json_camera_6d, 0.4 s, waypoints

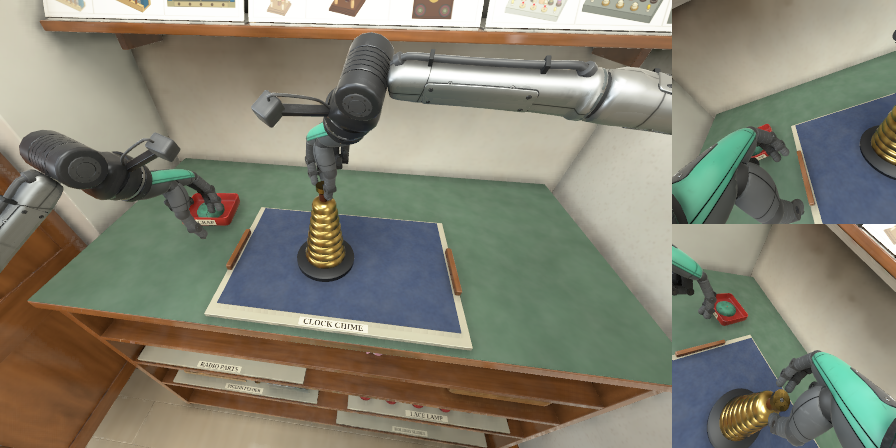R -22 -70 471, -1 74 67, -35 -64 69, 35, tips 15 22 124, 24 72 125, 6 72 125, -10 40 66, -22 39 60. L -246 -11 505, 29 70 65, 5 67 -74, 59, tips 15 -10 124, 24 -84 126, 6 -84 125, -10 -40 66, -21 -39 59. Base. Camera 483, 1 -74 -68
{"right": {"position": [-0.022, -0.070, 0.471], "rotation": [-0.938, 0.225, -0.263, -0.346, -0.636, 0.690], "gripper": 0.035, "thumb": [0.015, 0.022, 0.124], "index": [0.024, 0.072, 0.125], "middle": [0.006, 0.072, 0.125], "ring": [-0.010, 0.040, 0.066], "little": [-0.022, 0.039, 0.060]}, "left": {"position": [-0.246, -0.011, 0.505], "rotation": [0.957, -0.243, -0.157, 0.049, 0.669, -0.741], "gripper": 0.059, "thumb": [0.015, -0.010, 0.124], "index": [0.024, -0.084, 0.126], "middle": [0.006, -0.084, 0.125], "ring": [-0.010, -0.040, 0.066], "little": [-0.021, -0.039, 0.059]}, "base": [0.000, 0.000, 0.000]}

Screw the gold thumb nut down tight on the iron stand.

{"right": {"position": [-0.022, -0.069, 0.470], "rotation": [-0.938, 0.225, -0.262, -0.345, -0.636, 0.690], "gripper": 0.015, "thumb": [0.015, 0.033, 0.124], "index": [0.024, 0.060, 0.125], "middle": [0.006, 0.061, 0.125], "ring": [-0.010, 0.040, 0.066], "little": [-0.021, 0.039, 0.060]}, "left": {"position": [-0.246, -0.011, 0.505], "rotation": [0.957, -0.244, -0.157, 0.049, 0.669, -0.741], "gripper": 0.059, "thumb": [0.015, -0.009, 0.124], "index": [0.024, -0.084, 0.126], "middle": [0.006, -0.084, 0.125], "ring": [-0.010, -0.040, 0.066], "little": [-0.021, -0.039, 0.059]}, "base": [0.000, 0.000, 0.000]}
